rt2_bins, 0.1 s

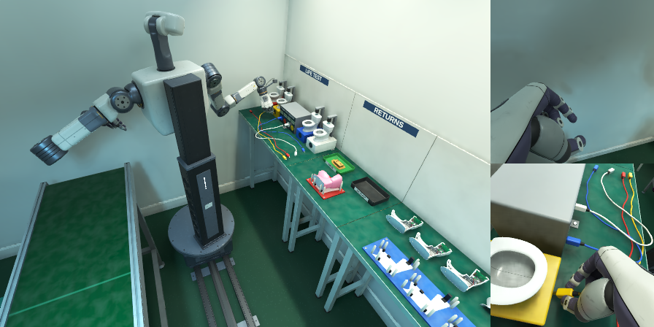R 115 -711 43, 7 -40 -91, -88 41 -24, 2, tips 14 34 125, 16 57 126, 7 46 62, -10 43 56, -22 42 51. L 400 202 125, -10 -57 -82, -98 17 0, 12, tips 15 -28 124, 15 -65 125, 6 -44 74, -10 -40 66, -22 -39 59. Base. Camera -1088 403 894, 63 -46 -63, -60 -80 -2

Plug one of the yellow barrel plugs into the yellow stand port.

0 129 131 128 128 128 133 255 128 128 128 128 128 128 128 128 128 128 128 128 128 128 128 128 128 128 128 128 128 224 128 128 128 128 128 128 128 128 128 128 128 128 128 128 128 128 128 128
